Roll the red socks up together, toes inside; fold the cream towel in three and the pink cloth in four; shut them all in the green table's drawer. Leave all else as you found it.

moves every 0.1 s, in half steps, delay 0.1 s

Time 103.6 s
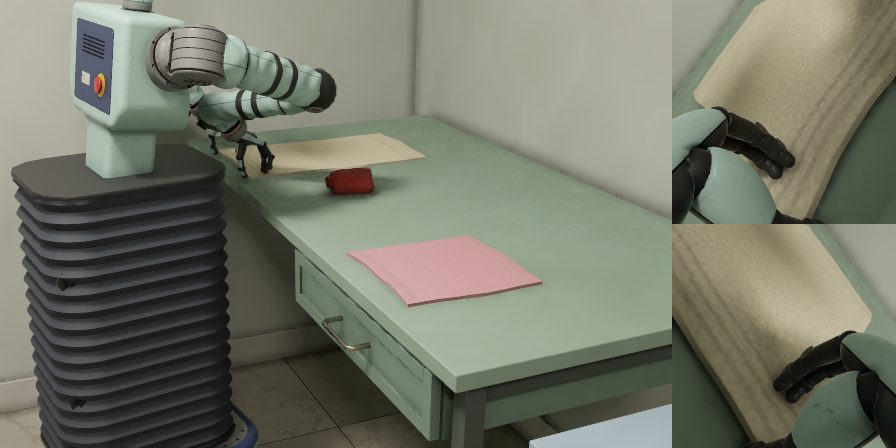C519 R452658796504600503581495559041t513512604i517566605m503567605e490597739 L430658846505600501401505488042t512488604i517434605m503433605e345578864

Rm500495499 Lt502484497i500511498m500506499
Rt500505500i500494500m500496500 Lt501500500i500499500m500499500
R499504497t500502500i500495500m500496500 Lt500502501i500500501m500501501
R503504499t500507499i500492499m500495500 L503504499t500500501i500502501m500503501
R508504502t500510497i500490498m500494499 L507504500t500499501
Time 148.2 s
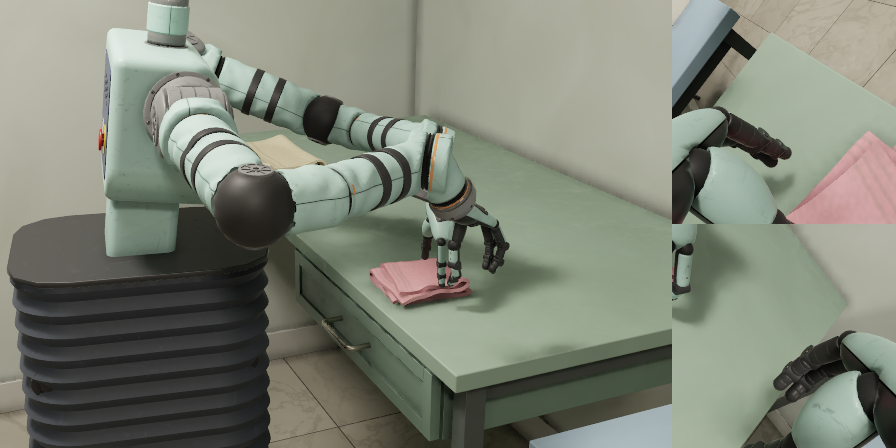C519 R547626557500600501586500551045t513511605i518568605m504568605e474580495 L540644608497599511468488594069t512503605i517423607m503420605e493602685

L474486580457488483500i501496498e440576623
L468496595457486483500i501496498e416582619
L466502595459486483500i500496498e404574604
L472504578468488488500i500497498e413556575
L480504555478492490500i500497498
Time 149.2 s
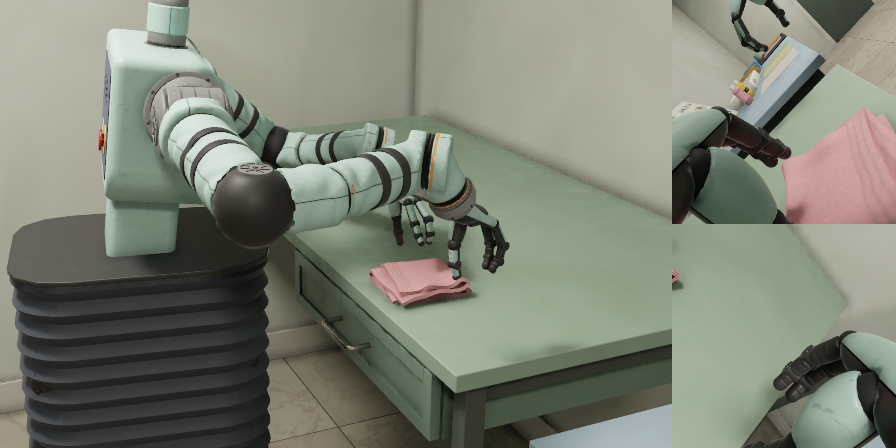C519 R548626557500600501586500551045t513511605i518568605m504568605e474581495 L533643633516594470458534584069t512503605i517422607m503420605e468623718

L498528501t500495500i501498498m500505500
L496556499i500503498
L498556500t500496500m500504500
L498542500t500496500i500496500m500501500
L498522500t500489500i500499501m500504500
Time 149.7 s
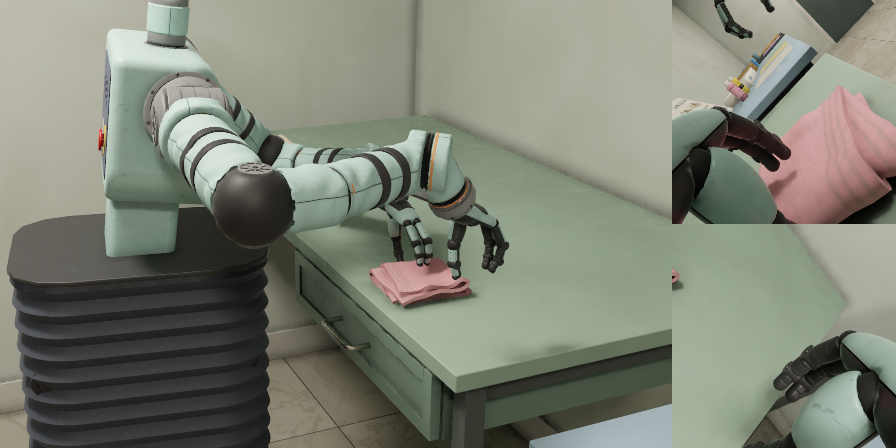C519 R547626558500600501586500551045t513511605i518568605m504568605e474580495 L533655632516594469458535584060t513496605i517423606m503425605e464628715

Lt500498500i500503500m500501500
Lt500494500i500509499m500502499
L498498501500500500500t500505500i500502499m500499500
Lt500499500i500497499m500503500
Lt500497500i500501500m500505500
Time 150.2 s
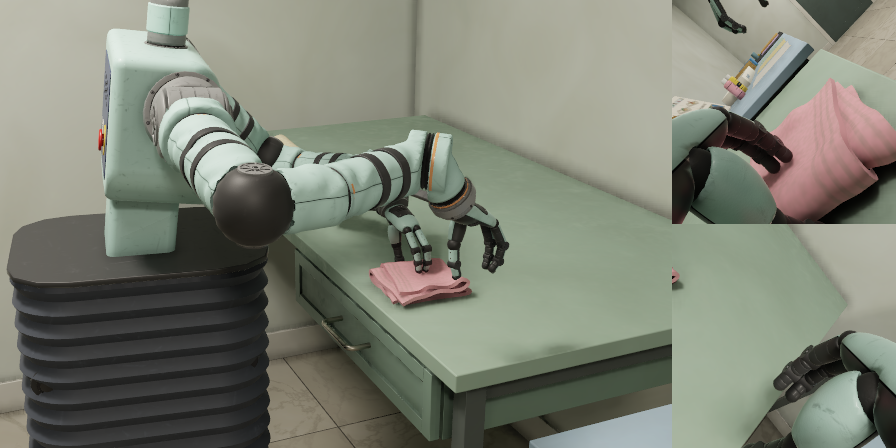C519 R547626558500600501586500551045t513511605i518568605m504568605e474581495 L533656632516594470458534584052t513491605i517426605m503427605e464628715

L498500501i500505500
L498502500t500496500i500505500m500505500
L500502498t500496500i500504500m500505500
L501502496i500505500m500505500
L501502494t500496500m500505500
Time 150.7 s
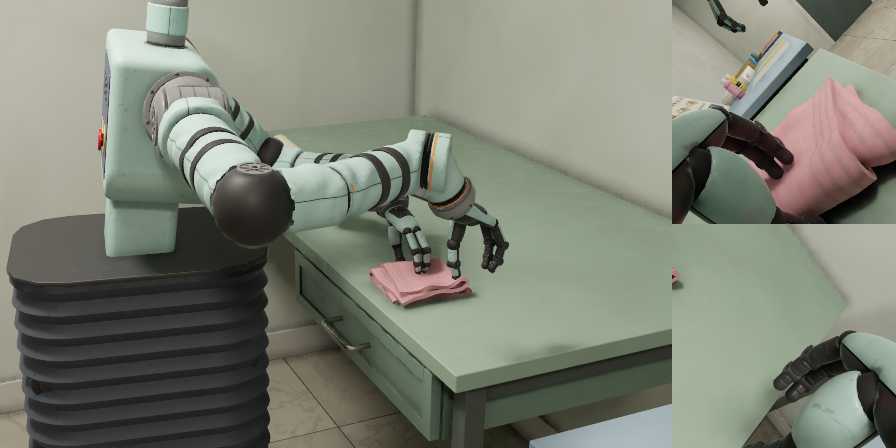C519 R547626558500600501586500551045t513511605i518568605m504568605e474581495 L533656632516594470458534584040t513486605i517432605m504435605e464628714

L501502494t500497500i500505500m500505500
L501502494t500497500i500505500m500505500
L501502494t500497500i500505500m500505500
L501502496t500497500i500505500m500505500
L499502496t500496500i500506500m500505500
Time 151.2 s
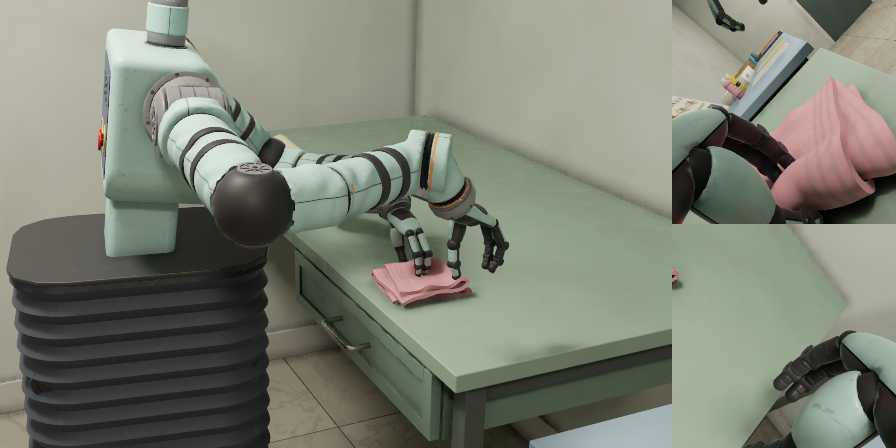C519 R547626558500600501586500551045t513511605i518568605m504568605e474581495 L534656631516594470458534584029t513481604i517439606m504442605e465628713

L499504496i500506500m500505500
L501504496t500496500i500506500m500505500
L501504496i500507500m500506500
L501504494t500496500i500507499m500506499
L501504494t500496500i500508499m500506499
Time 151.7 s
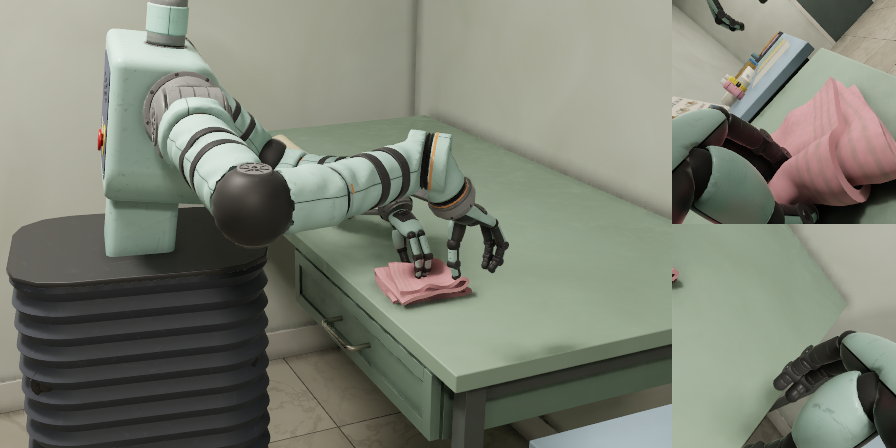C519 R547626558500600501586500551045t513511605i518568605m504568605e474581495 L535657629516594469458535584019t512478604i517446606m504448606e466628712

L499504496i500508499m500506499
L499500498t501500500
L497482495505500503500t500498499i500503499m500501499
L494458492511500505500t501490498i500507498m500503499
L491434494513500507500t501484496i500510496m500504498
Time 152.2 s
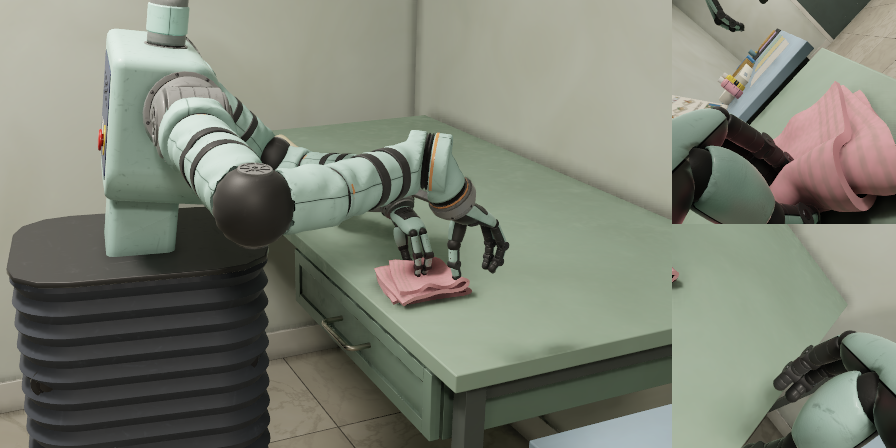C519 R548626558500600501586500551045t513511605i518568605m504568605e474581495 L534653628514595473457530585014t513477604i518451605m504451605e469626712

L489416495515500508500t502482495i499511496m500505498
L488408499516500508500m500505498
L489410503515500508500e548438506
L487416517515500508500t501484495i500510496e538436512
L483424533515500508500e527434523
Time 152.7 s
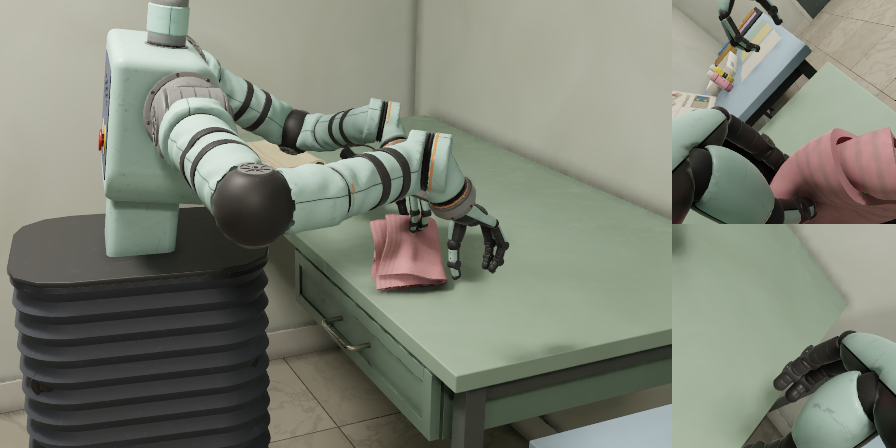C519 R547626557500600501586500551045t513511605i518568605m504568605e474580495 L532630629507599487455515588009t513474604i517453605m503453604e481610715

L482444555511500507500m500505498e504452540
L483468574
L483484584501500502500i499510496
L484492589501498502500
L484494587502498500500
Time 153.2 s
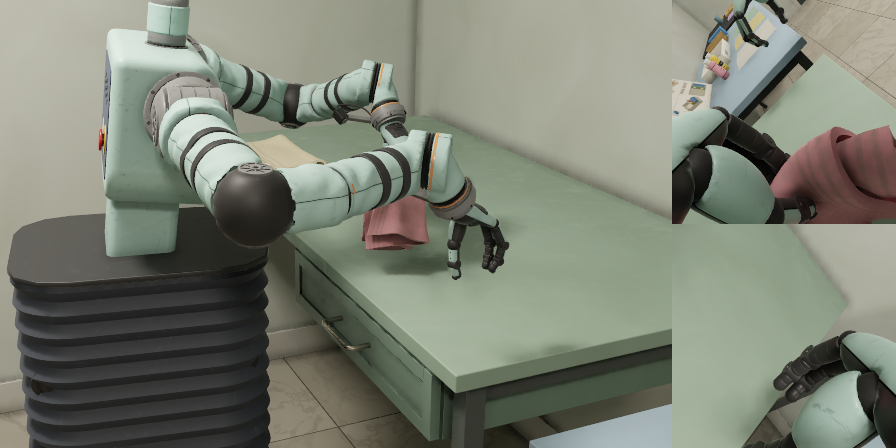C519 R547626558500600501586500551045t513511605i518568605m504568605e474580495 L528622649504600492454509588009t513474604i517453605m503453604e475602729

L484496587504498501500
L484496587i500511496
L484496589501500502500
L484496589501498502500t501483494e447490540
L485494585e450490533
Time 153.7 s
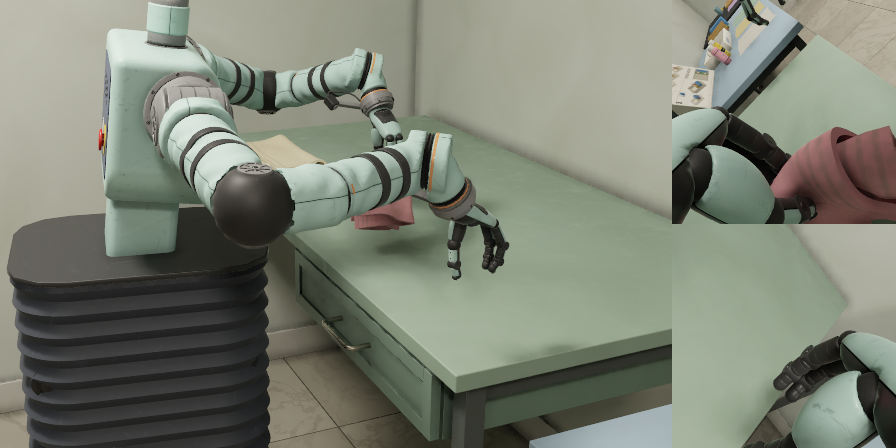C519 R547626558500600501586500551045t513511605i518568605m504568605e474581495 L524621672504600494452507588008t514474604i518453605m503453604e461598743

L489496569503498503500
L492496549
L494496525
hold
hold
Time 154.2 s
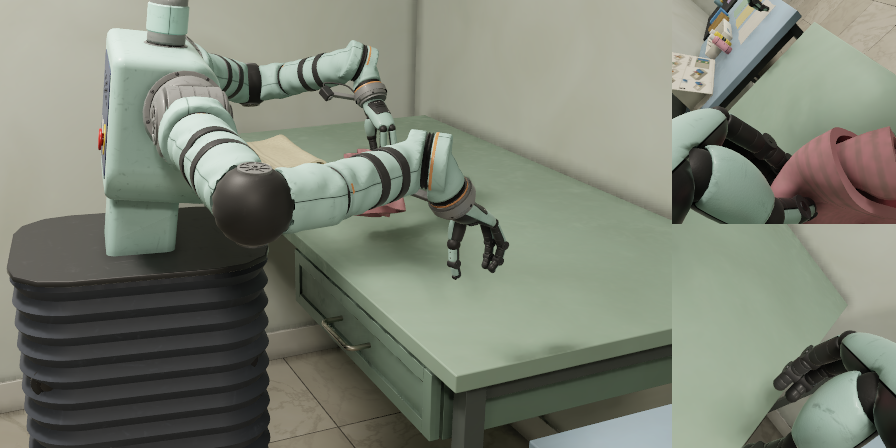C519 R547626558500600501586500551045t513511605i518568605m504568605e474581495 L522620684502600496451505587008t514474604i518453605m503453604e454596748

hold
hold
hold
hold
hold
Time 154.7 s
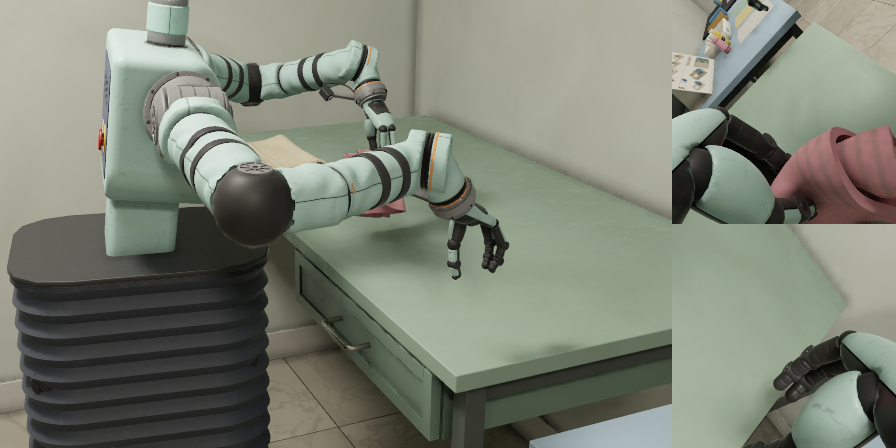C519 R547626558500600501586500551045t513511605i518568605m504568605e474580495 L522620684502600496451505587008t514474604i518453605m503453604e454595748

hold
hold
hold
hold
hold
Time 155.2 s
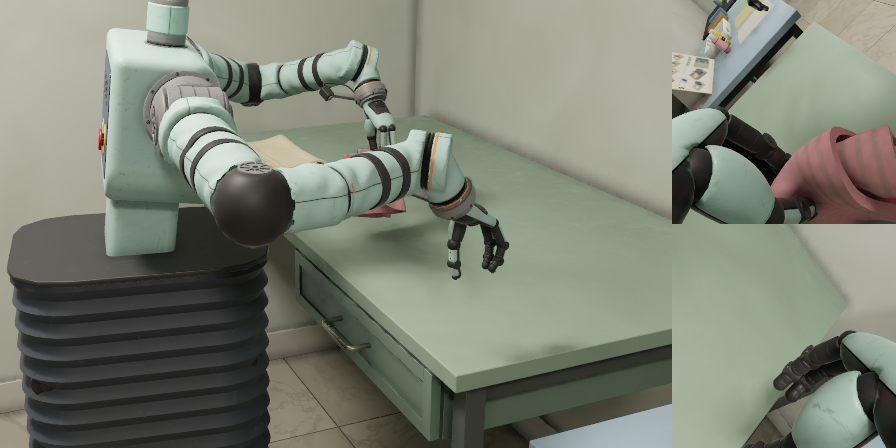C519 R547626558500600501586500551045t513511605i518568605m504568605e474580495 L522620684502600496451505587008t514474604i518453605m503453604e454595748

hold
hold
hold
hold
hold
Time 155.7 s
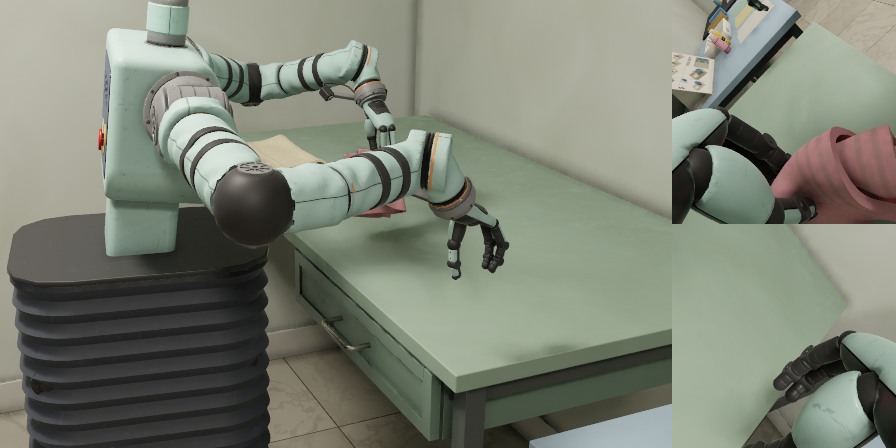C519 R547626558500600501586500551045t513511605i518568605m504568605e474580495 L522620684502600496451505587008t514474604i518453605m503453604e454595748

hold
hold
hold
hold
hold
hold
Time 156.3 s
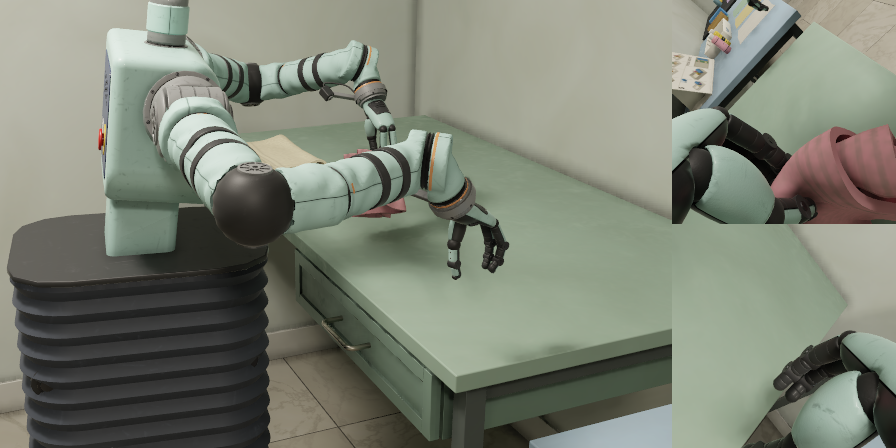C519 R547626558500600501586500551045t513511605i518568605m504568605e474580495 L522620684502600496451505587008t514474604i518453605m503453604e454595748

hold
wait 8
B497501500
B488503500
B476505500
B464508501
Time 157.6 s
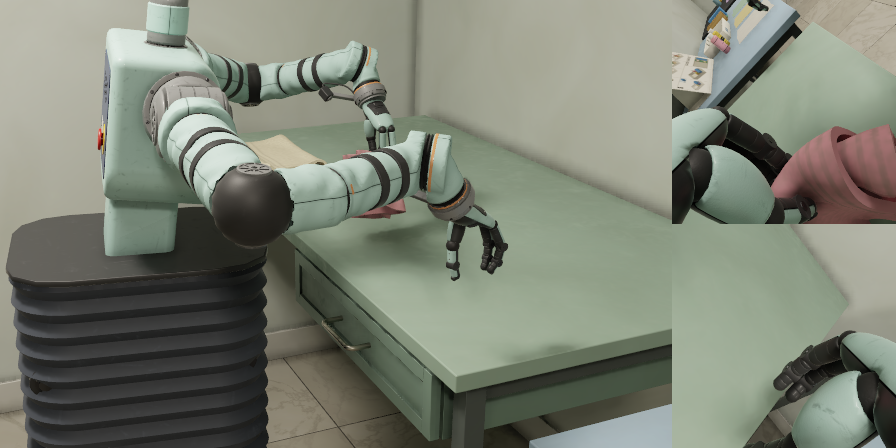C519 R545627558499600501586500551045t513511605i518568605m504568605e468580494 L520621683502600496451504587008t514474604i518453605m503453604e448595748

B455510501
B447512501
B442513501
B439514501
B438514501
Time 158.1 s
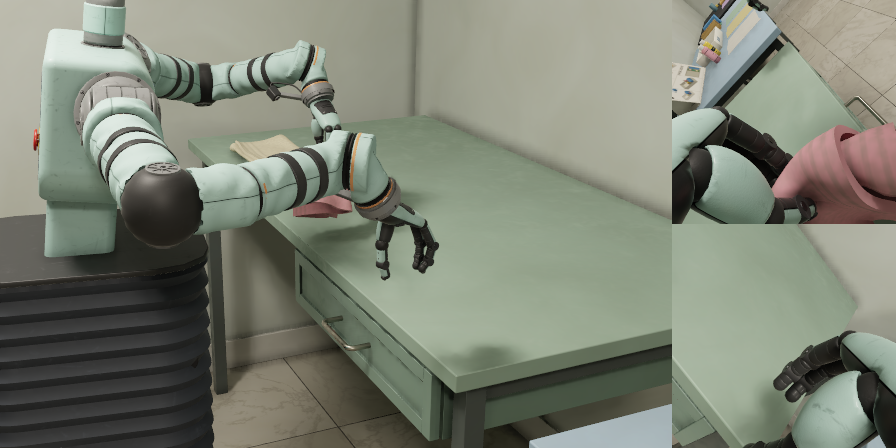C519 R515626557500600501586500552045t513511605i518568605m504568605e439580494 L489620683502600496451505587008t514474604i518453605m503453604e418595747

B440514502
B445513502
B451511501
L504500501 B460509500
B471507500
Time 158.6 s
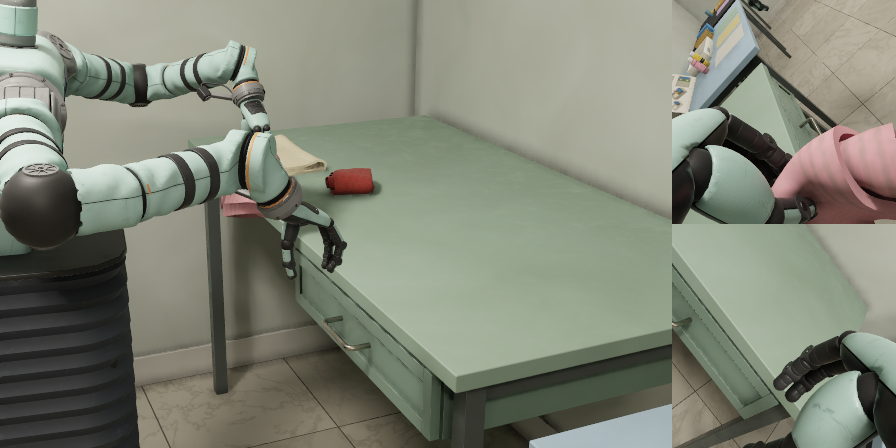C519 R484625558500600500585499552045t513511605i518568605m504568605e410581494 L458620683503600496451505587008t514474604i518453605m503453604e388596746

B483504501
hold
hold
hold
hold
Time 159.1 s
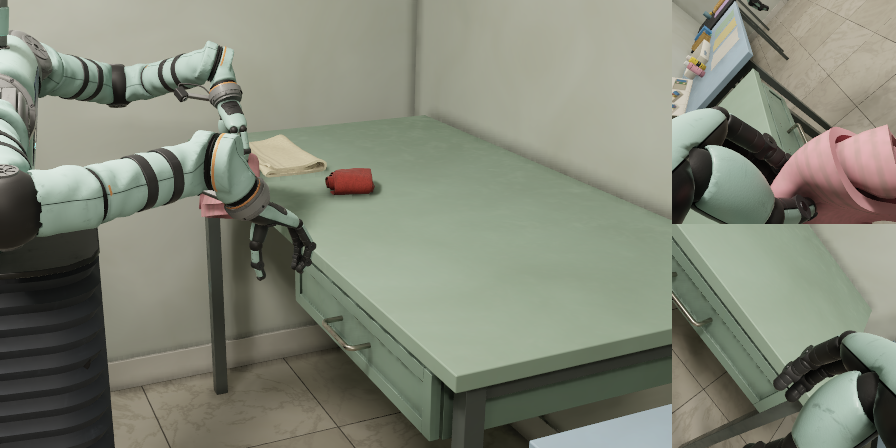C519 R479626558500600500585500552045t513511605i518568605m504568605e406581494 L453621683502600496450505587008t514474604i518453605m503453604e384596746

hold
hold
hold
hold
hold
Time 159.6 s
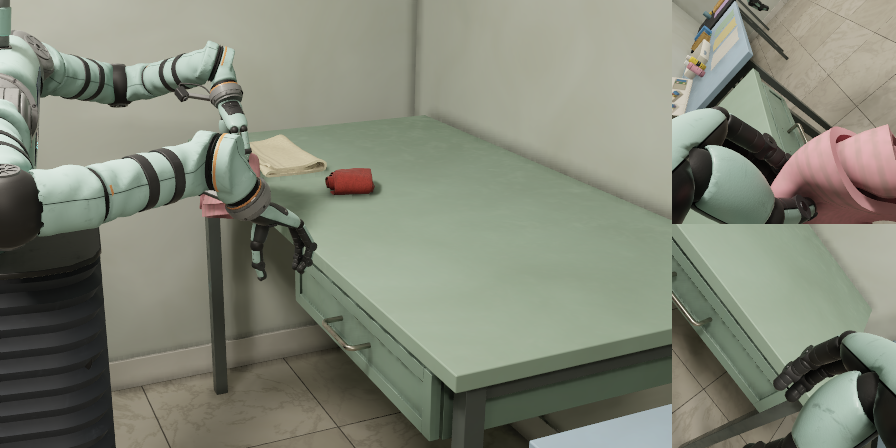C519 R479626557500600501585500552045t513511605i518568605m504568605e406581494 L452620683502600496450505587008t514474604i518453605m503453604e384596746

hold
hold
hold
hold
hold
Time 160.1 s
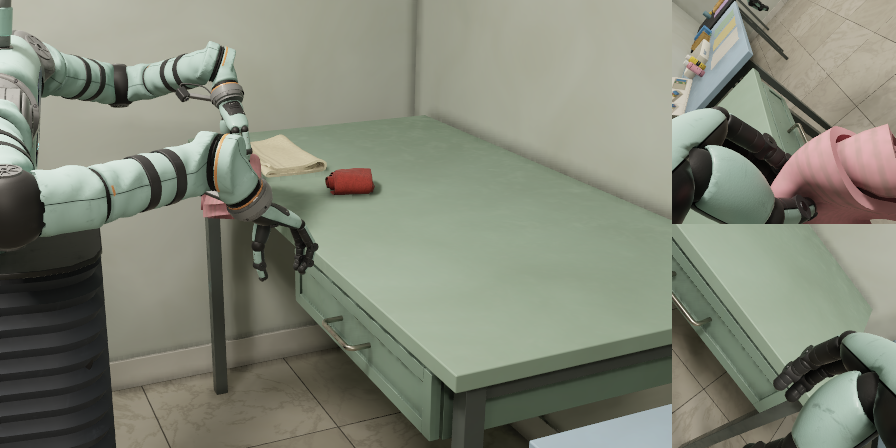C519 R479626557500600501585500552045t513511605i518568605m504568605e406580494 L452620683502600496450505587008t514474604i518453605m503453604e384596746

R500512523503500495500
R502528548507498489500
R503540567510498486500
R503550582511498482500
R503554590513496481500e512620551
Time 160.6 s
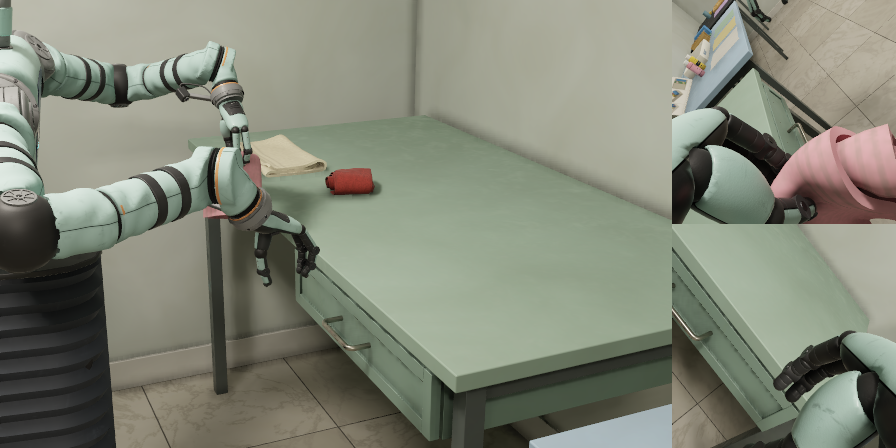C519 R480633569508600506584490553045t513511605i518568605m504568605e410597499 L452620683502600496450505587008t514474604i518453605m503453604e384596746

R503554590513496481500
R501552589514498479500
R501554589514498479500
R504556588514498479500
R506558586514498479500
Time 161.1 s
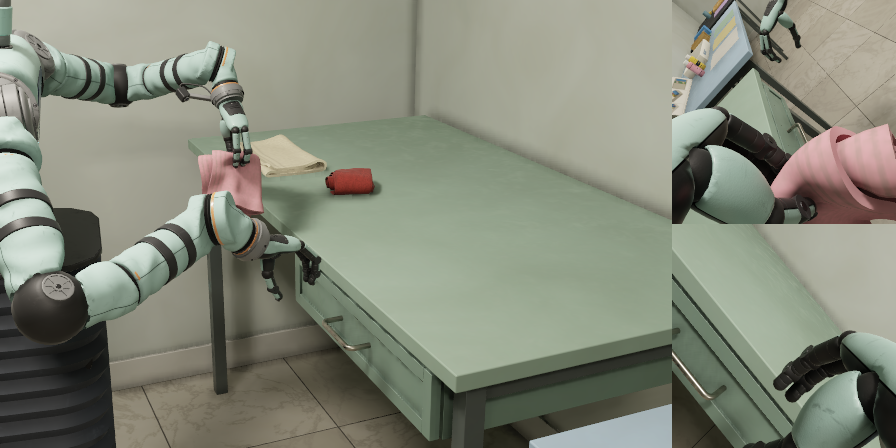C519 R482649594525595518579469553045t513510605i518568605m504568605e408626517 L452620683502600496450505587008t514474604i518453605m503453604e384595746

R512562582514496477500
R518566575517496475500
R528574559517496475500
R538578545517496475500
R536566528514498477500
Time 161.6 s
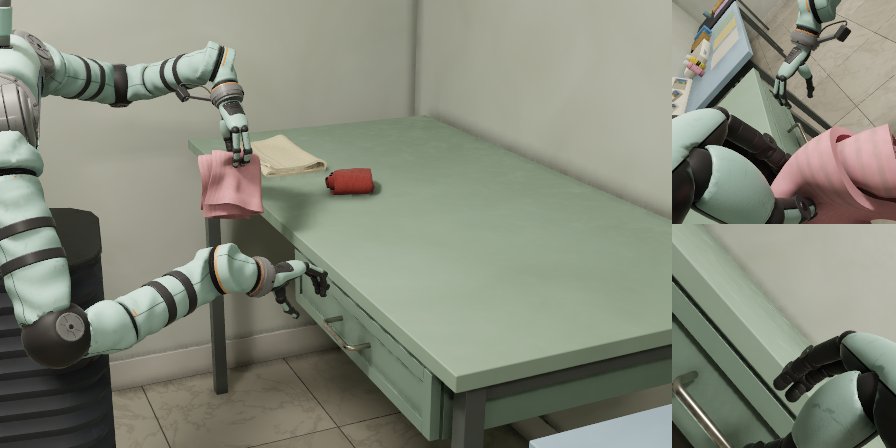C519 R488665613542585531569448550045t513510605i518568605m504568605e404639534 L452621683502600496450505587008t514474604i518453605m503453604e384595746

R526550513511498482500
R512526501
R503506497
R499498498501502498500
R499498498
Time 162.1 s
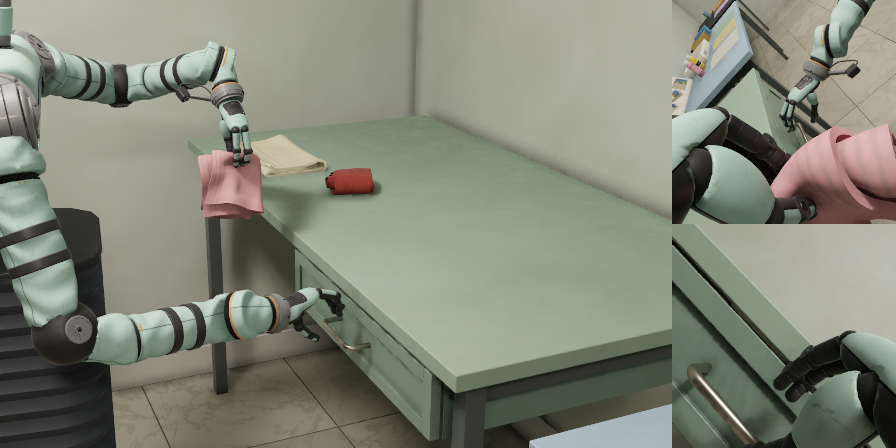C519 R494676618551577539561436546045t513510605i518568605m504568605e403643544 L452620683502600496450505587008t514474604i518453605m503453604e384595746

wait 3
R501498498
hold
hold
R499496498
hold
hold
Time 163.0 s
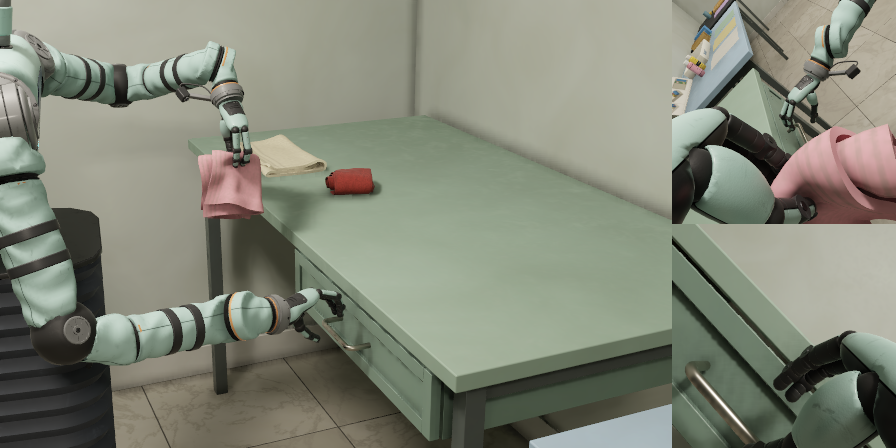C519 R495676618552576539561435546045t513510605i518568605m504568605e403643544 L452621683502600496450505587008t514474604i518453605m503453604e384595746

hold
R506512510t500505500i500495500m500495500
R513524520
R517526523t500505500i500495500m500495500
R515526521t500505500i500495500m500495500
R510518515t500504500i500495500m500496500
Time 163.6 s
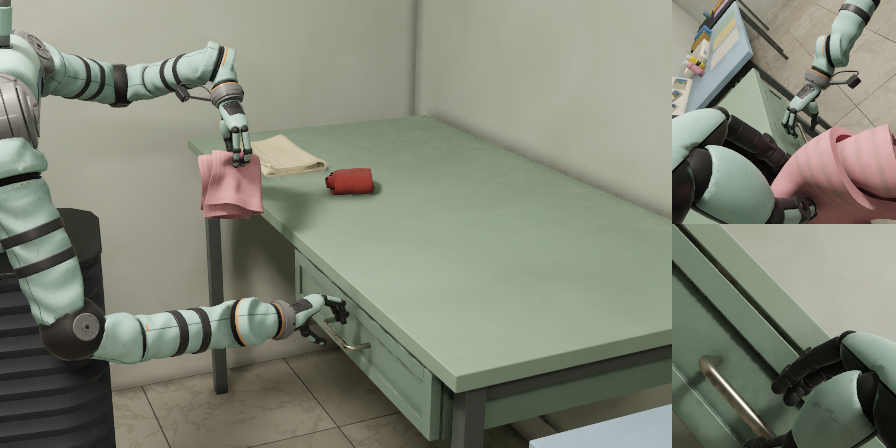C519 R498682622552576539561435546034t513515605i518562605m504563605e406644552 L452621683502600496450505587008t514474604i518453605m503453604e384595746

R506510508t500504500i500495500m500495500
Rt500505500i500495500m500496500
Rt500505500i500495500m500496500
Rt500505500i500495500m500495500
R498498499t500505500i500495500
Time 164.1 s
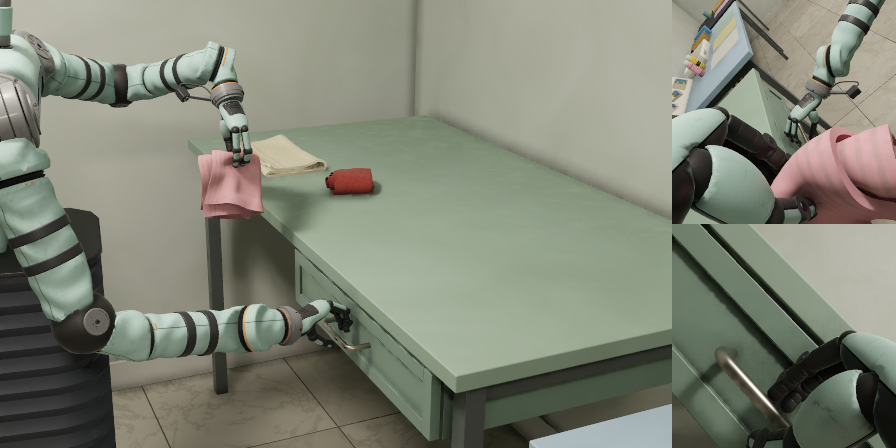C519 R499684623552576539561435546021t513522605i518555605m504556605e407644554 L452621683502600496450505587008t514474604i518453605m503453604e384595746

Rt500505500i500495500m500495500
Rt500505500i500495500m500495500
Rt499505500i500495500m500495500
Rt499505500i500495500m500495500
Rt500506500i500494500m500495500
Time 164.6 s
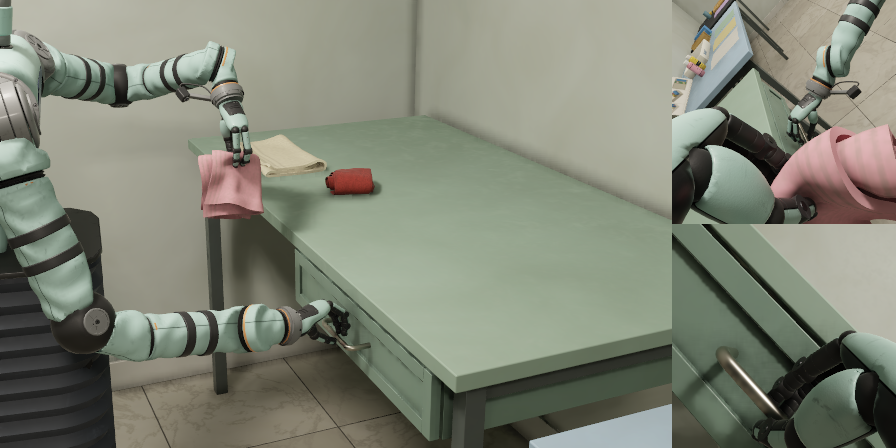C519 R499685624552576539561435546006t513529605i518548606m504548605e407644554 L452621683502600496450505587008t514474604i518453605m503453604e384595746

Rt500501499i500499499m500495500
R495496497t500503499i500496499m500499500
R487496495t501515494i499489495m500498498
R478496490t503526488i498480491m500494495
R467496485t504532483i498474487m501490494
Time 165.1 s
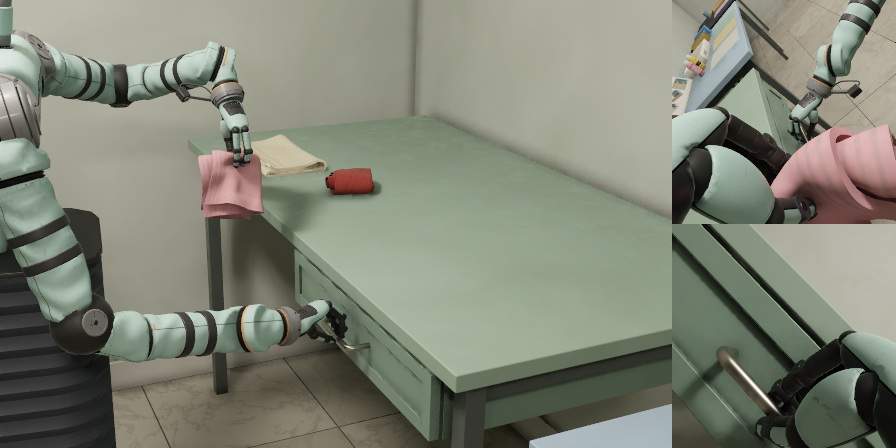C519 R498685623552577538561436546001t513532604i518547606m504544605e405645553 L452621683502600496450505587008t514474604i518453605m503453604e384595746

R454494480i498476487
R445492475m500493496
R437492473
R431492472
R424492468
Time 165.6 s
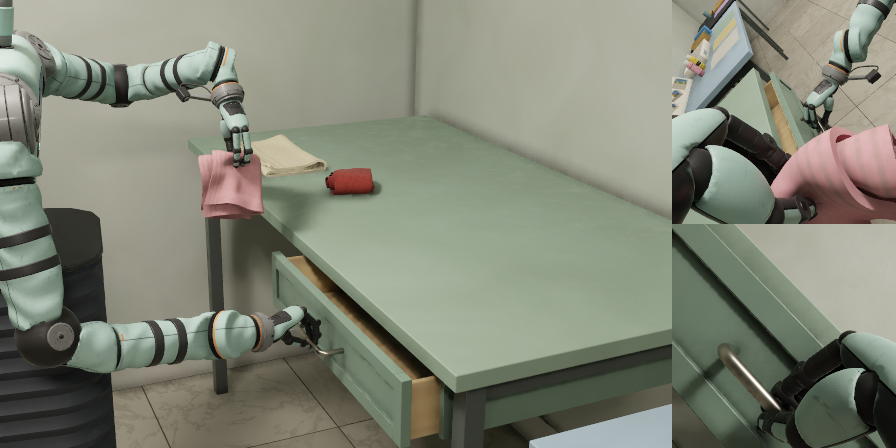C519 R484685617552577538561436546000t514534604i517544605m504542603e390647546 L452621683502600496450505587008t514474604i518453605m503453604e383595747

R418492464
R413492463
R411492460m500495498
R411492460
R413492461
